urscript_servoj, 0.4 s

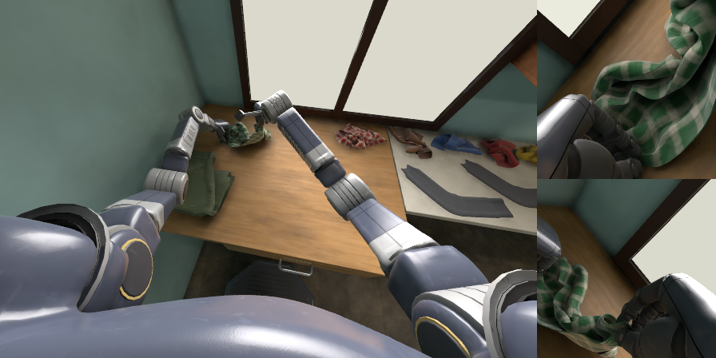R joints -14 58 -36 54 14 -60 23, 654 118 922, 16 7 -98, 91 39 17, 0, tips 17 50 122, 21 65 124, 3 60 125, -13 59 122, -28 61 109. L joints 23 55 -23 30 43 -53 -43, 691 305 777, 0 0 -100, -93 37 0, 0, tips 15 -40 125, 22 -53 126, 5 -50 125, -13 -47 122, -28 -49 109. Torso joints 572. Base. Head 8 58. Camera 102 11 1418, 52 7 -85, 14 -99 0
servoj([-0.2493, 1.0138, -0.6344, 0.9383, 0.2413, -1.0440, 0.4089]) # right
rq_move(255) # right
set_thumb([0.017, 0.050, 0.122]) # right
set_index([0.021, 0.065, 0.124]) # right
set_middle([0.003, 0.060, 0.125]) # right
set_ring([-0.013, 0.059, 0.122]) # right
set_little([-0.028, 0.061, 0.109]) # right
servoj([0.3964, 0.9543, -0.4034, 0.5243, 0.7548, -0.9217, -0.7472]) # left
rq_move(255) # left
set_thumb([0.015, -0.040, 0.125]) # left
set_index([0.022, -0.053, 0.126]) # left
set_middle([0.005, -0.050, 0.125]) # left
set_ring([-0.013, -0.047, 0.122]) # left
set_little([-0.028, -0.049, 0.109]) # left
set_torso([0.572])
set_base([0.000, 0.000, 0.0000])
set_head([0.1387, 1.0114])

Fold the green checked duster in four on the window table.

servoj([-0.2486, 1.0150, -0.6339, 0.9402, 0.2421, -1.0469, 0.4080]) # right
rq_move(254) # right
set_thumb([0.020, 0.079, 0.104]) # right
set_index([0.021, 0.050, 0.119]) # right
set_middle([0.004, 0.049, 0.120]) # right
servoj([0.3977, 0.9546, -0.4046, 0.5306, 0.7512, -0.9301, -0.7413]) # left
set_thumb([0.020, -0.078, 0.104]) # left
set_index([0.019, -0.030, 0.115]) # left
set_middle([0.005, -0.040, 0.120]) # left
set_little([-0.028, -0.050, 0.109]) # left
set_base([0.000, 0.000, -0.0001])
set_head([0.1370, 1.0109])
